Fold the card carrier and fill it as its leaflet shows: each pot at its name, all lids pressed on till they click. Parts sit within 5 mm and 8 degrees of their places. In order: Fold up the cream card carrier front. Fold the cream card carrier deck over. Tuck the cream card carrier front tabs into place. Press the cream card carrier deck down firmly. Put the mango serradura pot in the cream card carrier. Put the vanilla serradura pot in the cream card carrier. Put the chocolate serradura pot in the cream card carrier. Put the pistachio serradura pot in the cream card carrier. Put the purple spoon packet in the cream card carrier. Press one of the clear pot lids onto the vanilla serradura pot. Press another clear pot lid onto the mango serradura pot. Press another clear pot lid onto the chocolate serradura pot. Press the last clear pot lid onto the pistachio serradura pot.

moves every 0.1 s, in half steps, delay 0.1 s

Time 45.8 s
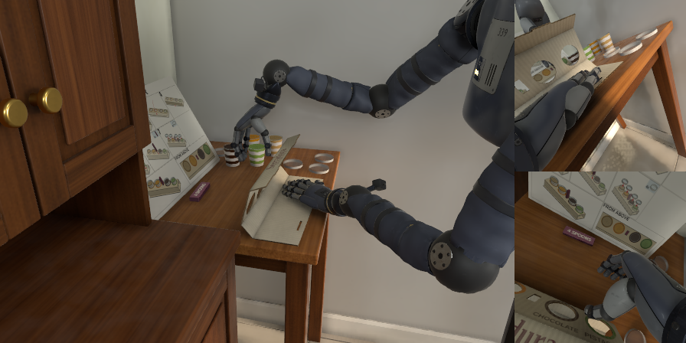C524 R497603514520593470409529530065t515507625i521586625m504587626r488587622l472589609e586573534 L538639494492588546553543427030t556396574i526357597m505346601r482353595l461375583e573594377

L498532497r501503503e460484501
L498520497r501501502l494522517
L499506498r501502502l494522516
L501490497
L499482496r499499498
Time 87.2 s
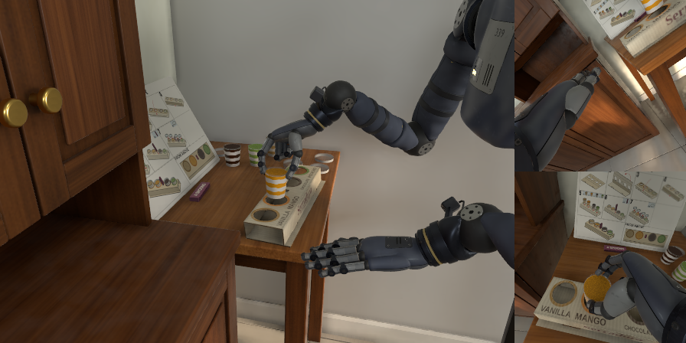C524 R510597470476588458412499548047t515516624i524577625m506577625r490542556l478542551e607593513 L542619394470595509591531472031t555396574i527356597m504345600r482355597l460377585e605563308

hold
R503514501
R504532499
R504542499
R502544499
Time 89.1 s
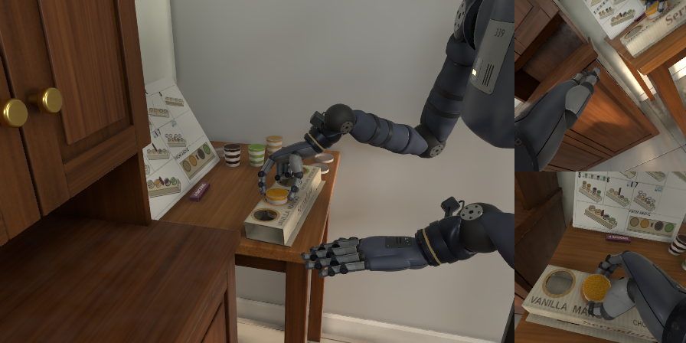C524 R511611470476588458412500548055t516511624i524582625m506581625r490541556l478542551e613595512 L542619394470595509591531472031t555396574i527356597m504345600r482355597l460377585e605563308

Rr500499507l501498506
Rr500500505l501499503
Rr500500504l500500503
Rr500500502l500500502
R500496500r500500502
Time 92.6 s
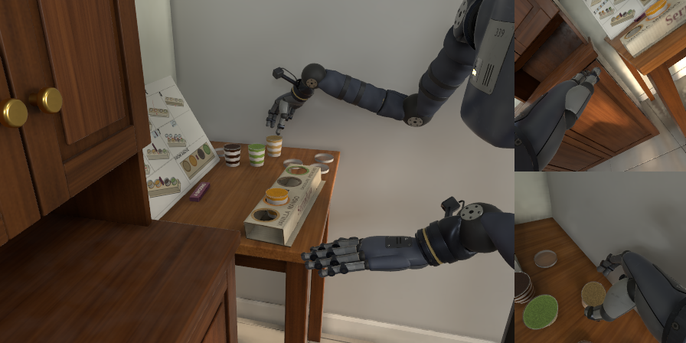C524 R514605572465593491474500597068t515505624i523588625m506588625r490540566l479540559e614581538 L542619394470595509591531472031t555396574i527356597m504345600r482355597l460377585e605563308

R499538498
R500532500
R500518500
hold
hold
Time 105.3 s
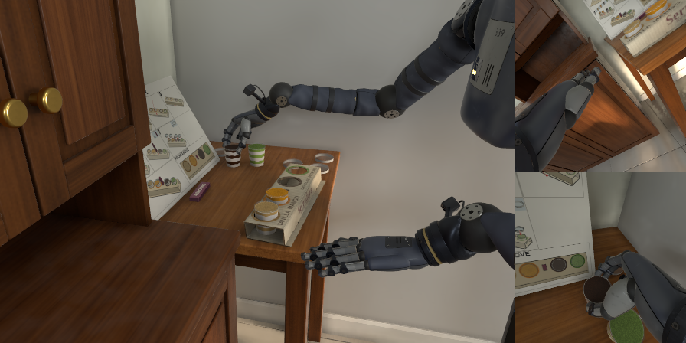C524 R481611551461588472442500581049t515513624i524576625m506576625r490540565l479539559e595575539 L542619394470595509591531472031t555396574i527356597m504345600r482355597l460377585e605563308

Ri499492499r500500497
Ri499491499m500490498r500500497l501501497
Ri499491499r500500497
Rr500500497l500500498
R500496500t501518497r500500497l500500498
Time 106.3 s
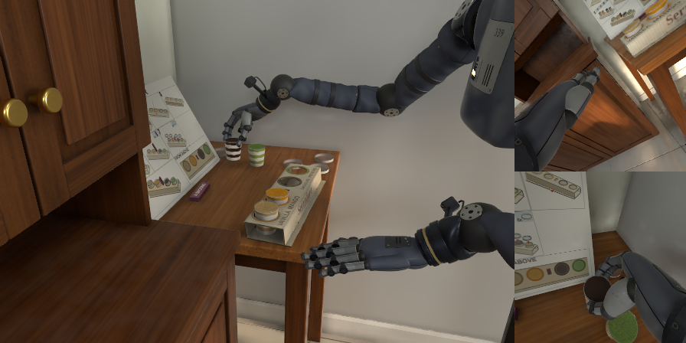C524 R483602548461588472441500581047t515514624i524575625m506576625r490540558l479540552e598574541 L542619394470595509591531472031t555396574i527356597m504345600r482355597l460377585e605563308

R558478421500490500500r499501499l500501499e547508511
R562494414500488500500
R562498414500488500500
R561500412499490498500r500502499l500501500
R561500412499490498500
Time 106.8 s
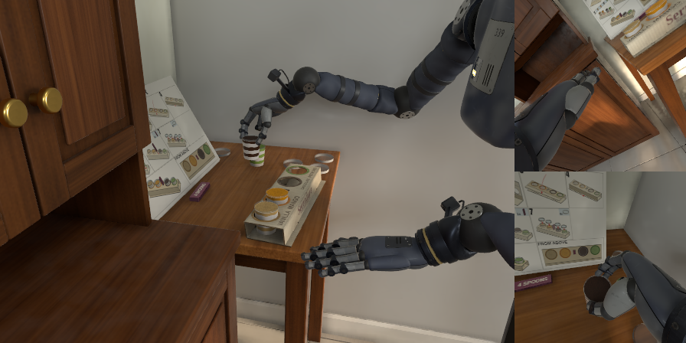C524 R498597526463588469434499575046t515514624i524575625m506575625r490541556l478541551e610577541 L542619394470595509591531472031t555396574i527356597m504345600r482355597l460377585e604563308

R561500412497490499500
R562502414497490499500
R560502418500490500500e529512490
R554500424500490500500
R543500439499492498500
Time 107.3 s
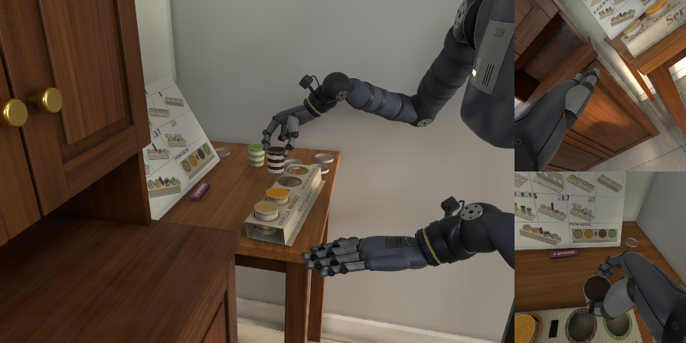C524 R514597503466588466428499569046t515514624i524575625m506575625r490543556l478542551e618582538 L542619394470595509591531472031t555396574i527356597m504345600r482355597l460377585e604563308

R531500457499494498500
R517500479
hold
hold
hold
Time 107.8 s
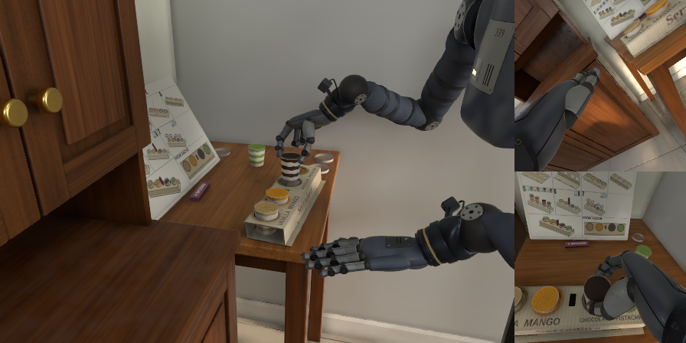C524 R520597495468588464426500567046t515514624i524575625m506575625r490543556l478542551e620583536 L542619394470595509591531472031t555396574i527356597m504345600r482355597l460377585e605563308

R501514502
R504530502
R503542501
R501546502
R500542500
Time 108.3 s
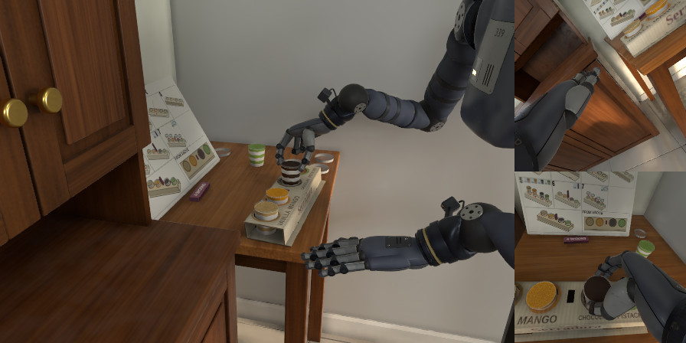C524 R520606496468588464426500567046t515514624i524575625m506575625r490543556l478542551e623584535 L542619394470595509591531472031t555396574i527356597m504345600r482355597l460377585e605563308

R500534500
R502520499
R502508499
hold
hold
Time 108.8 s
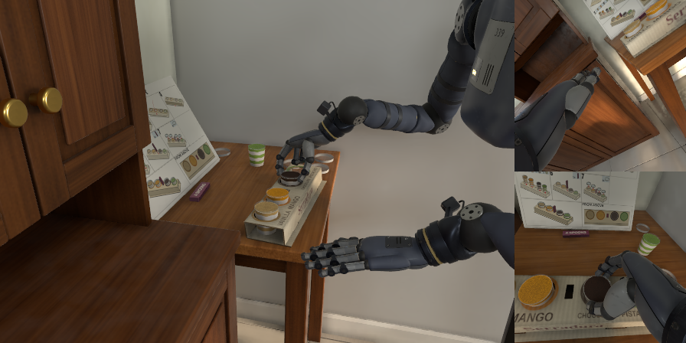C524 R520610495468588464426500567046t515514624i524575625m506575625r490543556l478542551e625585533 L542619394470595509591531472031t555396574i527356597m504345600r482355597l460377585e605563308

Rt501514499i499494499m500492498
Rt500505500i500498500m500497500
Rt500499500i500501500m500501500
Rt500498500i500502500m500502500
Rt500497500i500503500m500503500
Rt500496500i500504500m500504500
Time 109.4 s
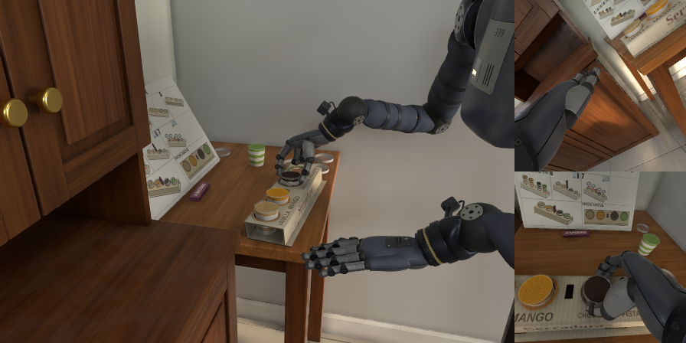C524 R520611496468588464426500567052t515511624i524577626m506578625r490543556l478542551e625585533 L542619394470595509591531472031t555396574i527356597m504345600r482355597l460377585e605563308

Rt500492500i500511500m500511500r500498504l501498503
Rt500495500r500499504l500499503
Rr500498507l501498505
Rl500499503
Rr500500504l500500502
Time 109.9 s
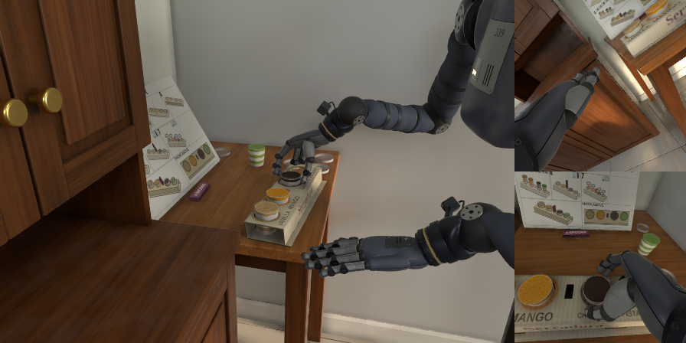C524 R520611496468588464426500567068t515505624i524588626m506588625r490541562l479540556e625585533 L542619394470595509591531472031t555396574i527356597m504345600r482355597l460377585e605563308

Rr500500502l500500502
R500496500r500500502
R499480503r500500502
R497460509r500500502l500500502e487490516
R488454532500506500500e480484524
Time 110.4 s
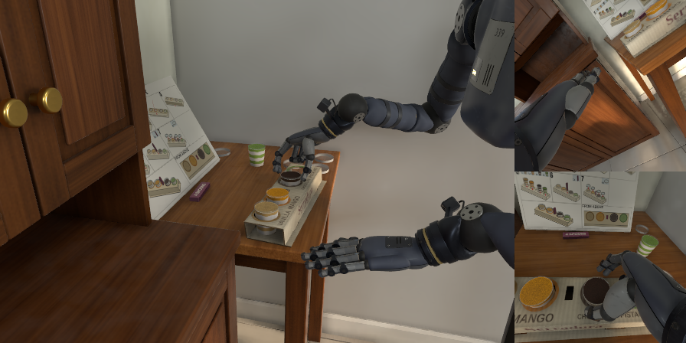C524 R520606496468588464426500567068t515505624i524588626m506588625r490541565l478540558e624584535 L542619394470595509591531472031t555396574i527356597m504345600r482355597l460377585e605563308

R479456558500512500500
R471472578502522499500l501499501
R468488588502530499500
R467498593501530497500
R465498597502528499500e478488510
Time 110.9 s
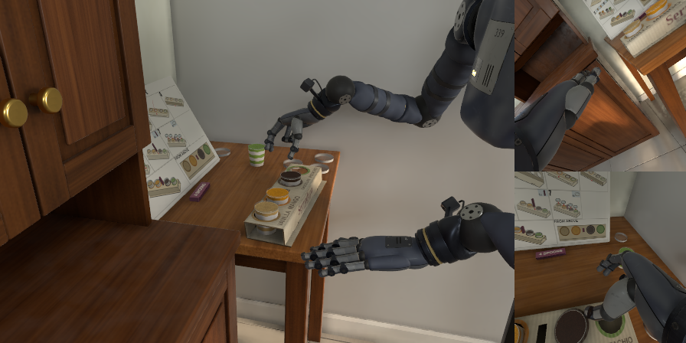C524 R513600517462588472441500581068t515505624i524588626m506588625r490541566l479539560e619581538 L542619394470595509591531472031t555396574i527356597m504345600r482355597l460377585e604563308

R463500598502528499500e475488510
R465500597502530499500e470492506
R467500593502528499500
R470498586502524499500
R474498569502520499500
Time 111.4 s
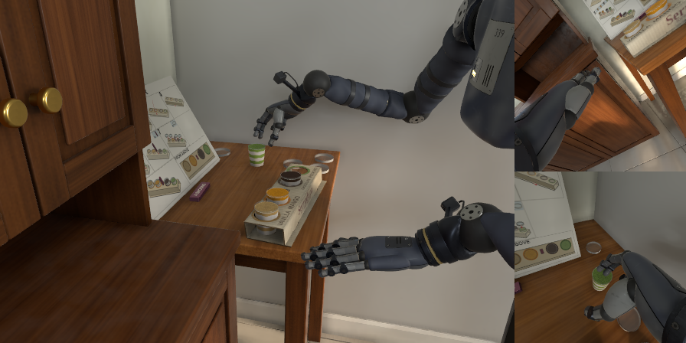C524 R504600544458589483463500593068t515505624i524588626m506588625r490541566l479539560e611579541 L542619394470595509591531472031t555396574i527356597m504345600r482355597l460377585e605563308

R482500549502516499500
R491500526
hold
hold
hold
R494512502
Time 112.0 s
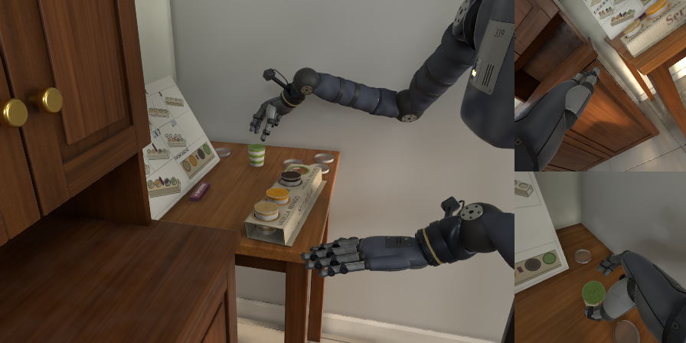C524 R501600550457589486470500595068t515505624i524588626m506588625r490541566l479539560e608578540 L542619394470595509591531472031t555396574i527356597m504345600r482355597l460377585e604563308

R489526505
R491536504
R497538502
R500538500
R502532499e507504495
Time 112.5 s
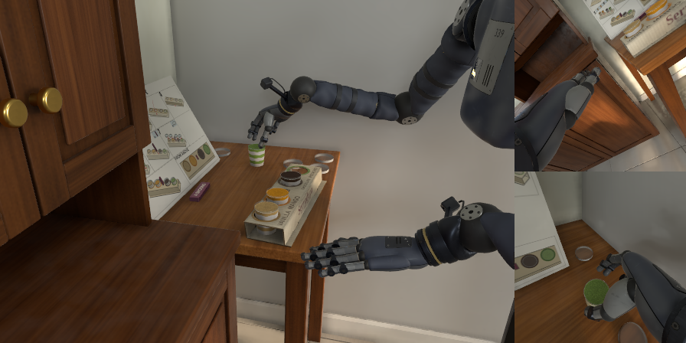C524 R499608551457589486469500595068t515505624i524588626m506588625r490541566l479539560e608580538 L542619394470595509591531472031t555396574i527356597m504345600r482355597l460377585e604563308

R502520499e504500499
hold
hold
hold
Rt500505500i500496500m500495500
hold
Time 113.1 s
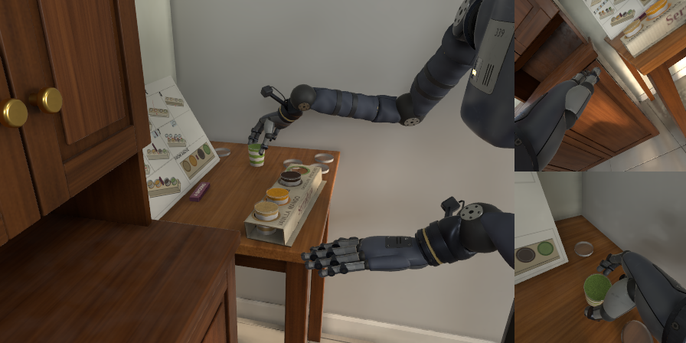C524 R500611551457589486469500595067t515506624i524588626m506588625r490541566l479539560e609580538 L542619394470595509591531472031t555396574i527356597m504345600r482355597l460377585e605563308

Ri500495500m500495500
Rt500504500i500495500m500495500
Rt500504500i500495500m500495500
Rt500504500i500495500m500495500
Rt500504500i500495500m500495500
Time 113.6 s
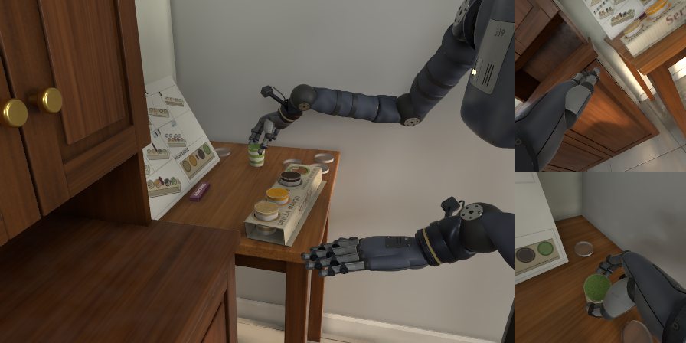C524 R500611551457589486469500595052t515513624i524580626m506579625r490541566l479539560e609580538 L542619394470595509591531472031t555396574i527356597m504345600r482355597l460377585e605563308

Rt500504500i500495500m500495500
Rt500499500i500495500m500499500
Rt500504499i500498499m500498499l500500499
Rt500512498i499496499m500496498r500500497l500500498
Rt501519497i499494499m500492498l501500497
Ri499493499r500500497
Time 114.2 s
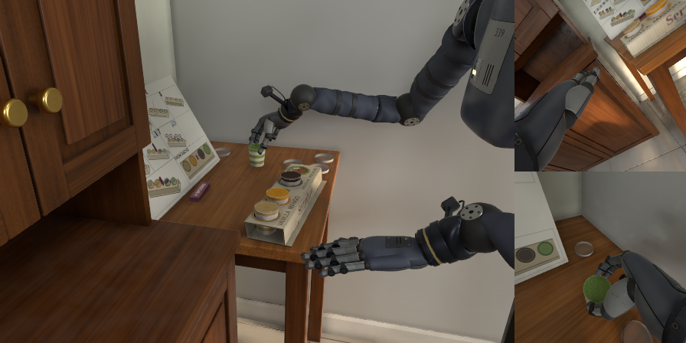C524 R500611551457589486469500595048t515514624i524577625m506577625r490541565l479539559e609580538 L542619394470595509591531472031t555396574i527356597m504345600r482355597l460377585e605563308

Rt502518498i499491499m500490498r500500497l501501497
Rr500500497
Rr500500497l500500498
R500488500r500500497l500500498
R502468499
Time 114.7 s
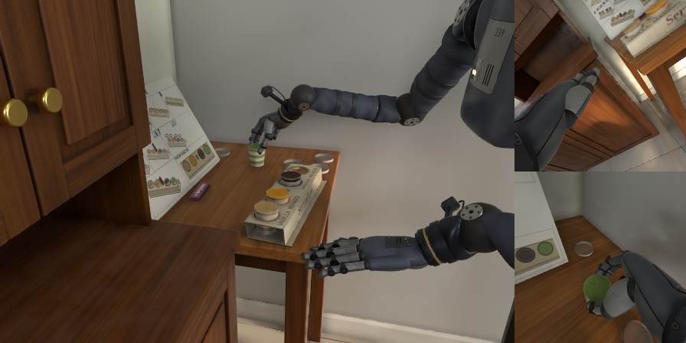C524 R500611551457589486469500595047t515515624i524576625m506576625r490540561l479539555e608580538 L542619394470595509591531472031t555396574i527356597m504345600r482355597l460377585e605563308

R511448485t501518497r500501497l500501498
R527438465
R543446443500498500500
R557468427500494500500r499501498l500501499e536506502
R564486420500494500500e542510498
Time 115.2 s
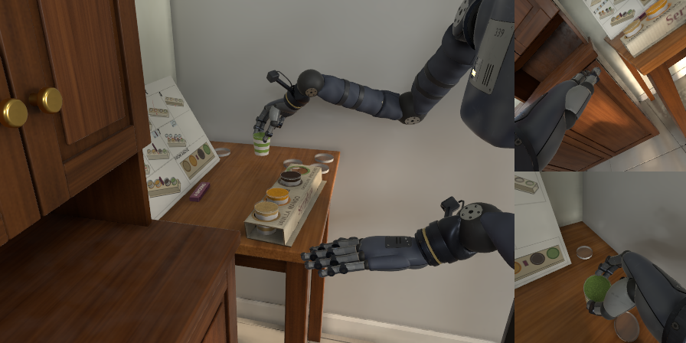C524 R506598542457589486469500595047t515515624i524576625m506576625r490541557l479540552e613580539 L542619394470595509591531472031t555396574i527356597m504345600r482355597l460377585e605563308

R566496416500494500500e543514488
R565500414499494498500e539516483
R561502416499494498500e535516481
R553502429e529516482
R540502446500496500500
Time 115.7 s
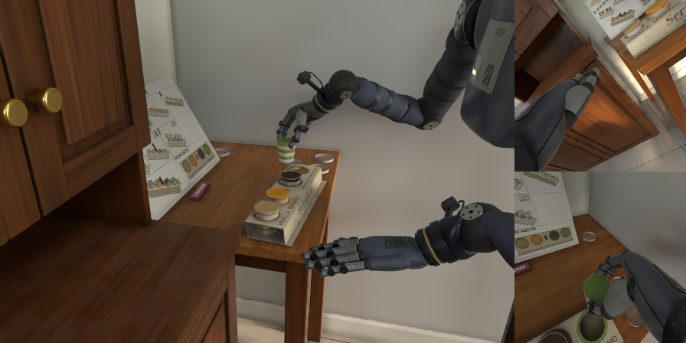C524 R523597520457589484464499593047t515515624i524576625m506576625r490542556l478541552e623584535 L542619394470595509591531472031t555396574i527356597m504345600r482355597l460377585e605563308

R525500466
R511500485
hold
hold
hold
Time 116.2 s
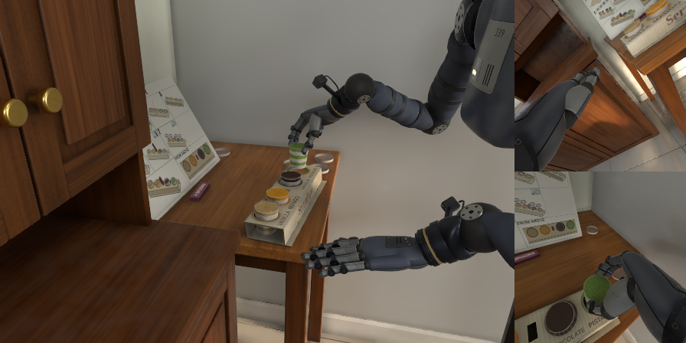C524 R528597513458589483462499593047t515515624i524576625m506576625r490542556l478541552e624585533 L542619394470595509591531472031t555396574i527356597m504345600r482355597l460377585e605563308

R503514501
R506532501
R506542501
R503544501
R500542500
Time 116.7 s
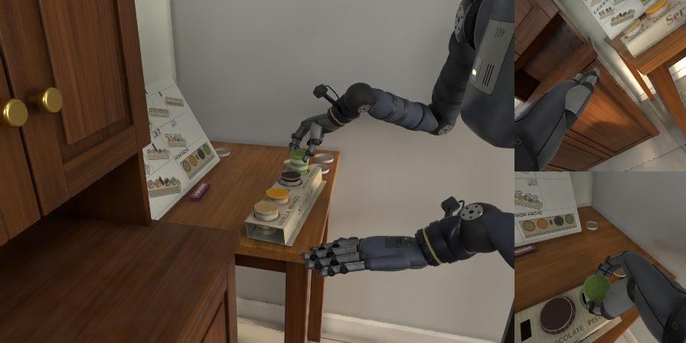C524 R528606514458589483462499593047t515515624i524576625m506576625r490542556l478541552e629586532 L542619394470595509591531472031t555396574i527356597m504345600r482355597l460377585e605563308

R499538498e512500499
R499522498
hold
R503500501
hold
Rt500514498i500493499m500493499r500501500l500500499
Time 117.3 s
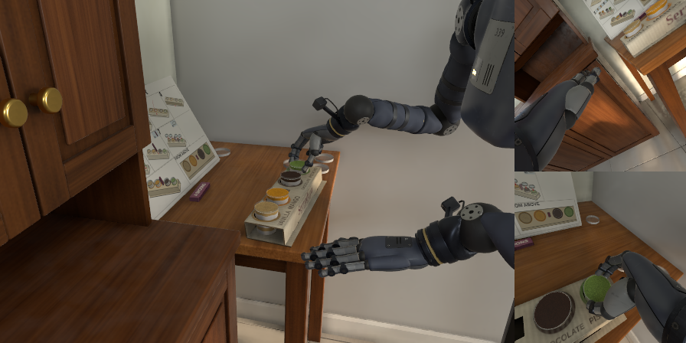C524 R528611514458589483462499593047t516515624i524576625m506576625r490542556l478541552e630586532 L542619394470595509591531472031t555396574i527356597m504345600r482355597l460377585e605563308

Rt500505500i500498500m500498500l500500499
Rt500499500i500501500m500501500r500499500l500500501
Rt500498500i499502500m500502500r500499500l500500501
Rt500497500i500503500m500503500
Rt500496500i500504500m500504500
Rt500491500i500509500m500509500r500499504l500500502
R500500500t499494500i500508500m500508500l501497503
Rr500499507l501498504
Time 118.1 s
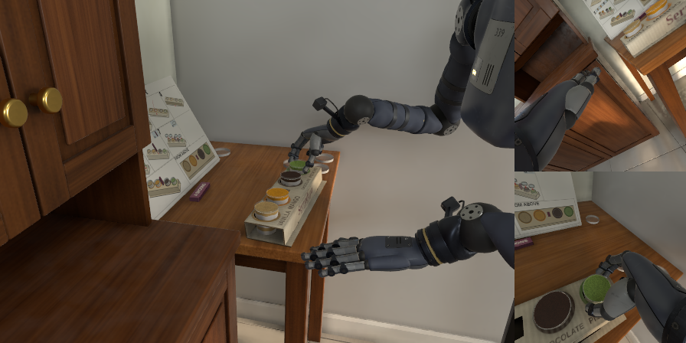C524 R528611514458589483462499593062t516507625i524584626m506584626r490541558l478541553e630586532 L542619394470595509591531472031t555396574i527356597m504345600r482355597l460377585e605563308

Rl501500502
Rr500500504l501500502
Rl500500502
R500498500r500500502
R500486500l500500502
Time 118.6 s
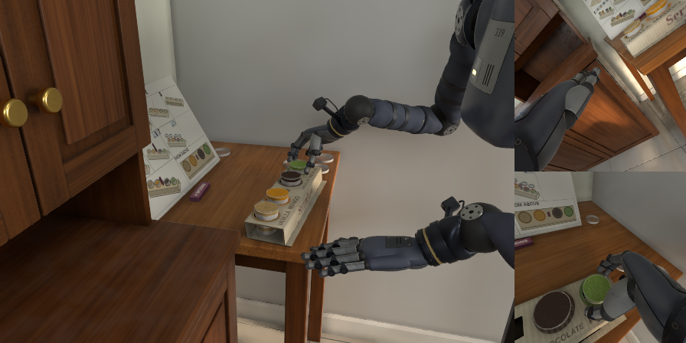C524 R528611514458589483462499593068t515505624i524588625m506588625r490540565l478539557e630586532 L542619394470595509591531472031t555396574i527356597m504345600r482355597l460377585e605563308

R500472500
R500460500l501500502
R500454500
R500458500
R498466501
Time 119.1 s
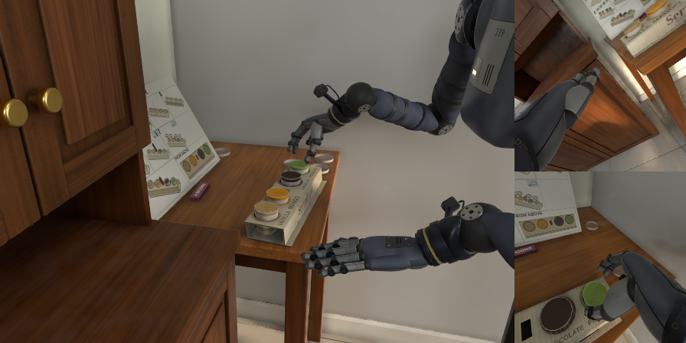C524 R528601514458589483462499593068t515505624i524588625m506588625r490540566l479539560e627585533 L542619394470595509591531472031t555396574i527356597m504345600r482355597l460377585e605563308

R498480501
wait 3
Ri499501500
Rt500496500i498506500m499488496
Rt500490500i495512500m499466480
Rt500485499i493515499m500460462
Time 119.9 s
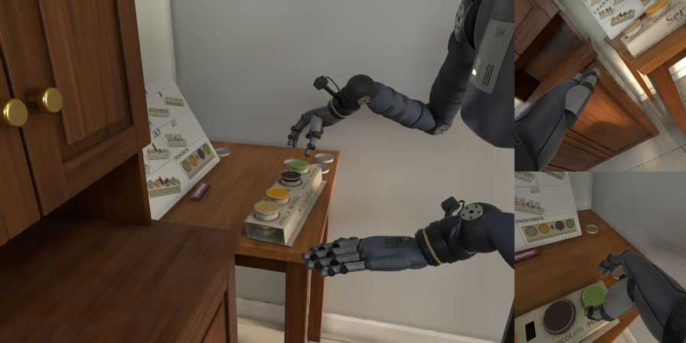C524 R528598514458589483462499593068t515503625i522591626m506581623r490540566l479539560e626585533 L542619394470595509591531472031t555396574i527356597m504345600r482355597l460377585e605563308

Rt501486498i494512498m501470458
hold
hold
Rt500499500m500499494
Rm500500496
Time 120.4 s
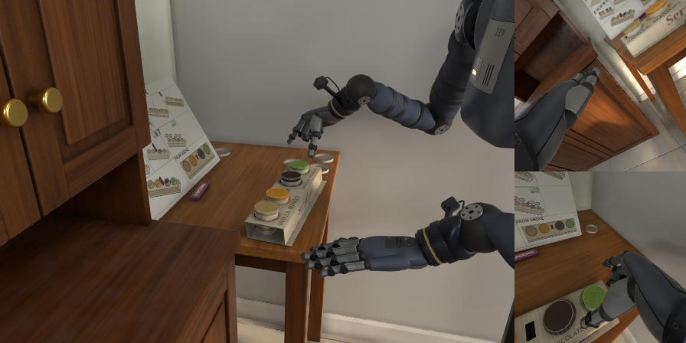C524 R528598514458589483462499593072t516488623i516606624m506543578r490540566l479539560e626585533 L542619394470595509591531472031t555396574i527356597m504345600r482355597l460377585e605563308

hold
R492500498500496500500t500514502i500492502
R475500495500490500500t500512502i500488502e482494512
R454500493501480502500t500512501i500489501
R437500493503472501500t500508497i499488495
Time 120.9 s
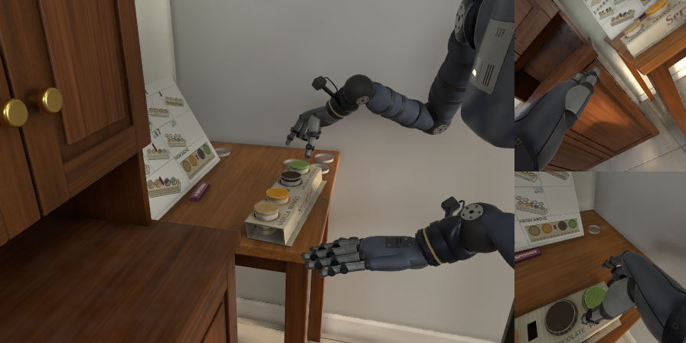C524 R525598513458589481457499591056t515499625i516596626m506543575r490540566l479539560e622584535 L542619394470595509591531472031t555396574i527356597m504345600r482355597l460377585e605563308

R424500489504466502500t500509491i499489489
R419498488502464503500t500511486i501487483
R414498489502464503500t500510485i501489487
R410500486504462502500t501511489i501490492
R410504486504462502500t500502496i499500500m500500499e437476507
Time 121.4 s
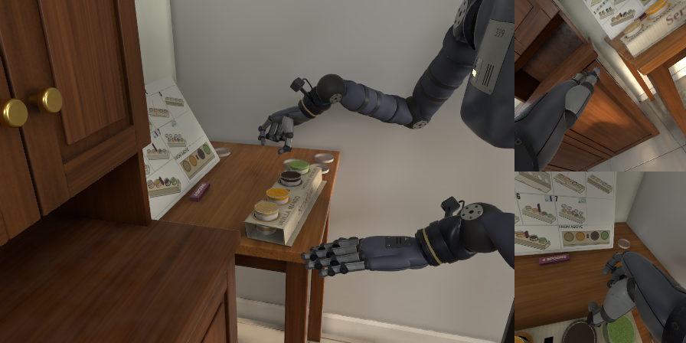C524 R503598510465589472431496572031t516514610i516577609m506543575r490540566l479539560e607581537 L542619394470595509591531472031t555396574i527356597m504345600r482355597l460377585e605563308

R413510487502462503500t500505497i500498498m500500498r500500499l500500499e439474506
R414522489502462503500t500501499i500499499m500500499r500501500l500499500
R413540487503462505500t500505498i501493498m500500499r500500499l500500499
R416556487503464505500t501507498i501492498m500500497r500500497l500500497
R423566487502468503500t501509498i501491497r500500497l501500497
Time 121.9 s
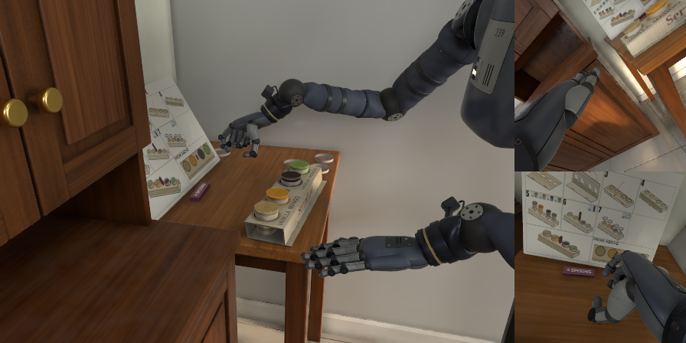C524 R480605506475590464410492544022t516521606i517571607m506544573r490540565l479539559e590575535 L542619394470595509591531472031t555396574i527356597m504345600r482355597l460377585e605563308

R434562489502474503500t500498501i500501501m500500502r500500501l500500501
R451550492502480503500t500497501i499505502r500500502l500500502
R472532495501488502500l500500502
R489514498r500500501l500500501
hold
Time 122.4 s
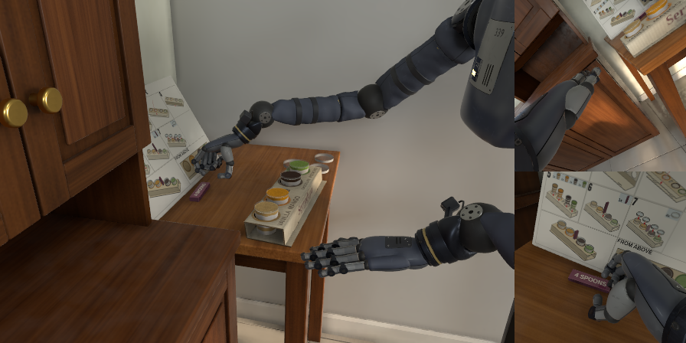C524 R467618504481590461404491526020t517522606i517571607m506544574r490540565l478539559e579572530 L542619394470595509591531472031t555396574i527356597m504345600r482355597l460377585e605563308

hold
R502514499
R500526500
R501528502
R501522502
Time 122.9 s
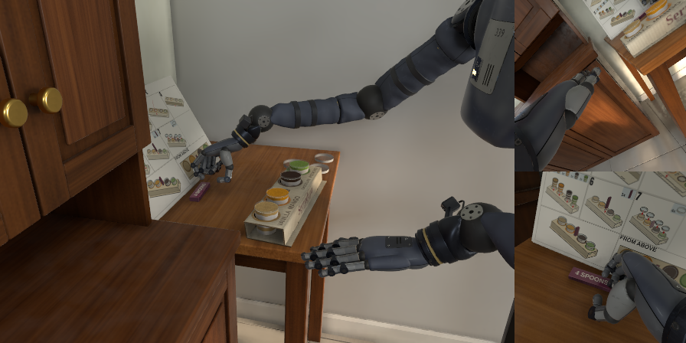C524 R467621504481590461404491526021t517522606i517572607m506544574r490540566l478539559e579573529 L542619394470595509591531472031t555396574i527356597m504345600r482355597l460377585e605563308

R502518499
R502514499
R509508499
R518506498
R522506497i500500501
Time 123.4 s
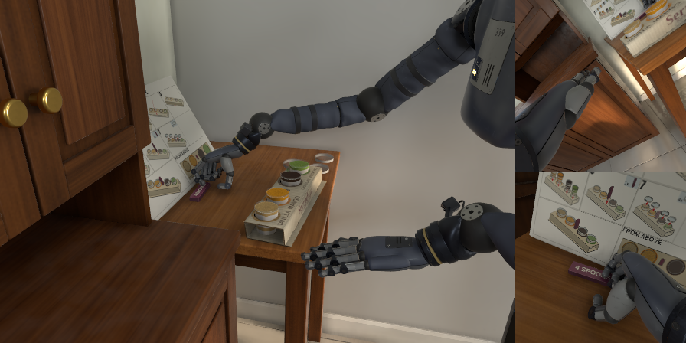C524 R468625504480590461404490526021t517522606i517572607m506544574r490540566l478539559e580574528 L542619394470595509591531472031t555396574i527356597m504345600r482355597l460377585e605563308

R524506496
R522504497
R519502496i500499501
R512494496
R503482501
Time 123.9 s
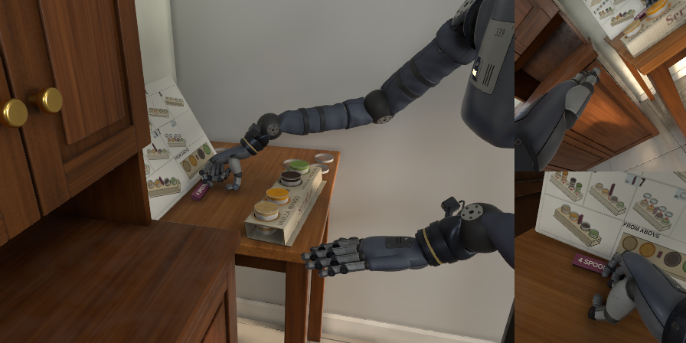C524 R473625503480590461404490526021t517522606i517572608m506544574r490540566l478539559e585576530 L542619394470595509591531472031t555396574i527356597m504345600r482355597l460377585e605563308

R491484511501498497500
R482490520499498496500
R479498522498498494500
R480500521498498494500i500500499
R487498514499498496500
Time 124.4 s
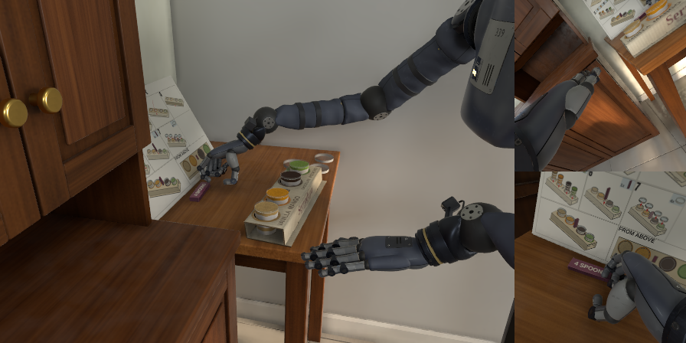C524 R470622507484590460403494525021t517522606i517571608m506544574r490540566l478539559e580572531 L542619394470595509591531472031t555396574i527356597m504345600r482355597l460377585e605563308

hold
hold
hold
R499500496t499496500i499505500
R499500491t498489507i498513509
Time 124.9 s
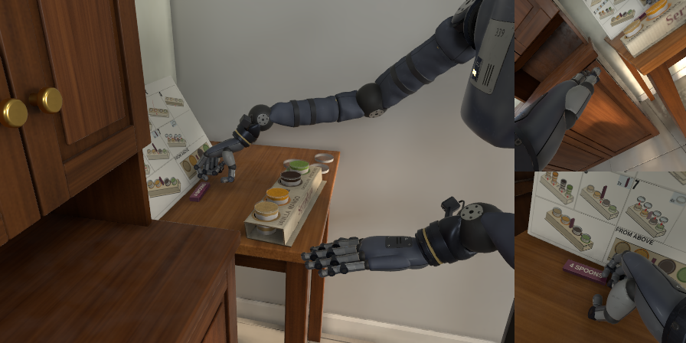C524 R469622508486590460403495524022t516522606i517572607m506544574r490540566l478539559e579571530 L542619394470595509591531472031t555396574i527356597m504345600r482355597l460377585e605563308

R499498488t499485515i498521518
R499498488t498481517i499516516
R499498491t501485511
R499498491t501492504i501505502
R497492492t500497501
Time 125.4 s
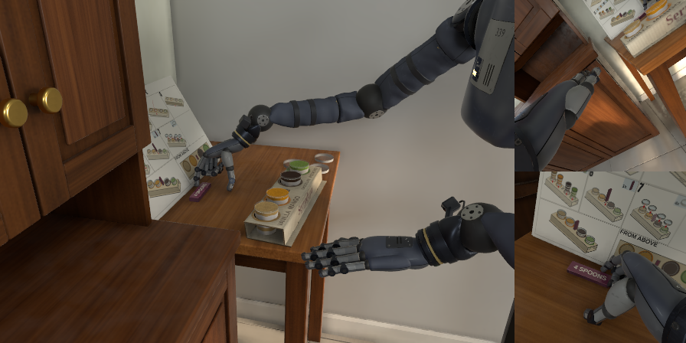C524 R469621505486590460403495524055t516499624i515594626m506544575r490540566l478539559e579572530 L542619394470595509591531472031t555396574i527356597m504345600r482355597l460377585e605563308

R498488494t500499500i500502500
R498486494t499499500
R498486494499500498500
R497488495
R494490495
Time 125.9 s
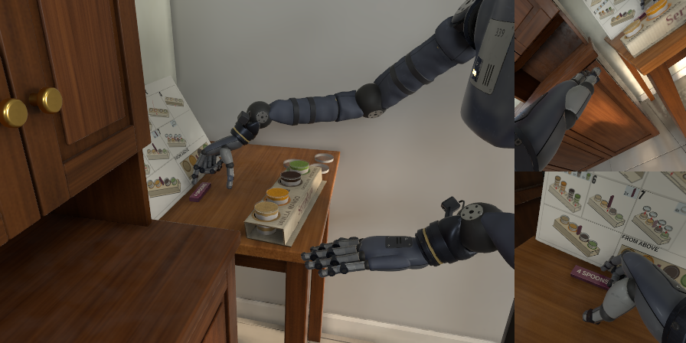C524 R468618503486590459403496524057t515498624i515596626m506544575r490540566l478539559e578571529 L542619394470595509591531472031t555396574i527356597m504345600r482355597l460377585e605563308

R495490493
R497490492
R499494491
R500498490502498499500
R499498488
